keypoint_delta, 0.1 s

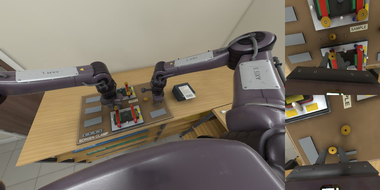R 91 586 362, 0 100 0, -14 0 99, 39. L -167 532 288, 0 100 0, 100 0 2, 25. Base. Camera 621, 0 81 59, 100 0 0

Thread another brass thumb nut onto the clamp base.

R500505500 L499503500476499500526499501 B500500500
